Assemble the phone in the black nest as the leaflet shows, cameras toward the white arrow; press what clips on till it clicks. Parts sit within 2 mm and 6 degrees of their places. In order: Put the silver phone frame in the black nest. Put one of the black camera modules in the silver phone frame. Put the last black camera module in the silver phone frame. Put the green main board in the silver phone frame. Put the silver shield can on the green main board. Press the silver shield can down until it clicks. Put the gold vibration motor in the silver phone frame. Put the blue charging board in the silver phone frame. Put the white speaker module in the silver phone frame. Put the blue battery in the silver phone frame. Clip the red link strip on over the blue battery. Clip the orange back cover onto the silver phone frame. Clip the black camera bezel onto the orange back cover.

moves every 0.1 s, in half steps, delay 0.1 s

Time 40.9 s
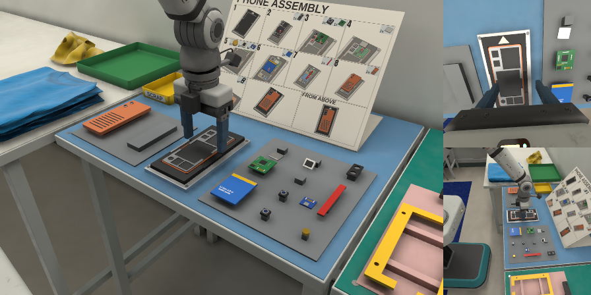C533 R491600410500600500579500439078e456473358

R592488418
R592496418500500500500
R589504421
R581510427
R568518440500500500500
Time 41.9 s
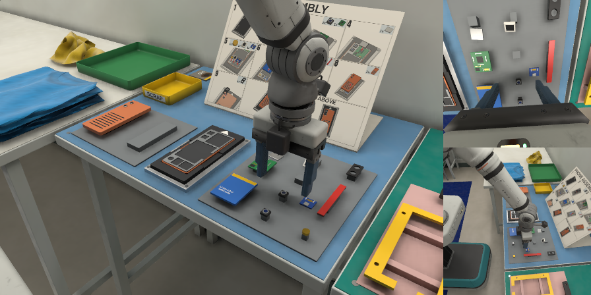C533 R526603380499600501579501439078e475475343

hold
R500500500
hold
hold
hold
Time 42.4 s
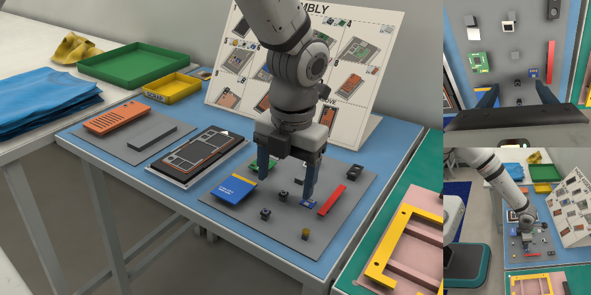C533 R526604379500600501580500439078e476476343

R498508499500498500460
R500516497498498499460
R501518498498500499460
R500512500
R500506500
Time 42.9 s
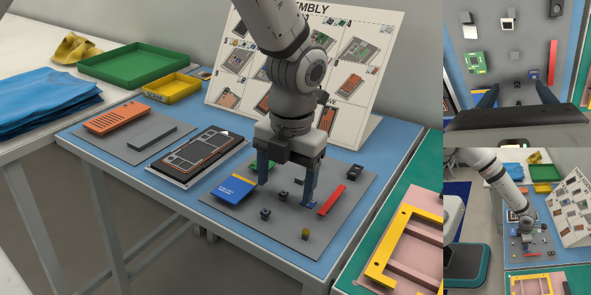C533 R526607379500600500580500440078e477477344

R500504500
hold
R500502500500500500460
R500500500500500500466
hold
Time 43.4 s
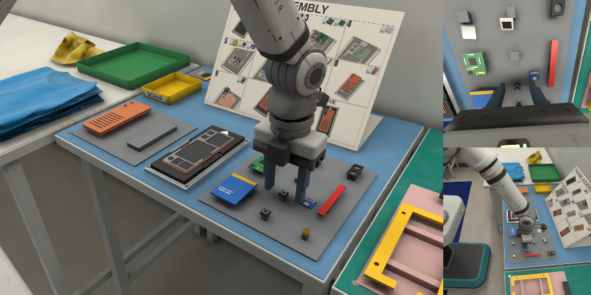C533 R526608379501600500580499440046e477478344

hold
hold
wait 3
R498500499500500500484
hold
hold
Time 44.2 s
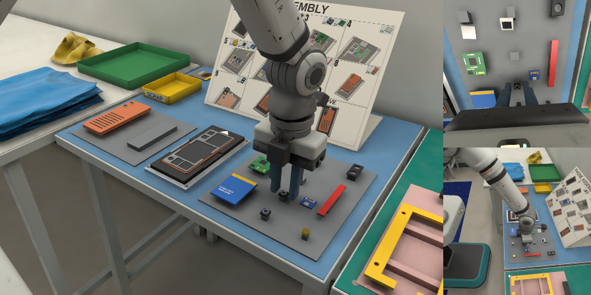C533 R526608379501600500580499440025e477478344

hold
hold
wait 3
R496480507
R490460518
R471454546
